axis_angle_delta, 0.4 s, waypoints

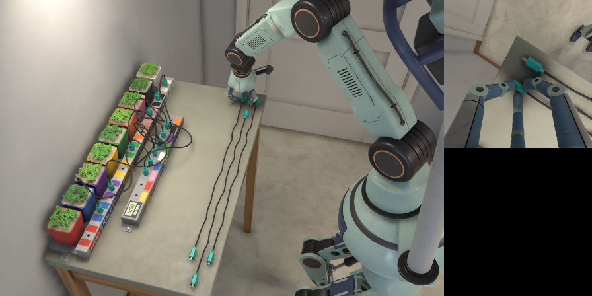R 418 -342 868, 0 -27 -96, 1 96 -27, 20, tips 0 -16 145, 17 9 146, -17 9 146. Base. Camera 214 810 1909, 16 -65 -74, -97 -23 0

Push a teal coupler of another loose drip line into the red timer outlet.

position: 0.0 -0.2 -0.3; rotation: 1.00 -0.09 -0.01 0.6; gripper: 2.1; thumb: 0.0 -0.2 0.1; index: 0.1 0.0 -0.1; middle: -0.1 0.0 -0.1
base: 0.0 0.0 0.0
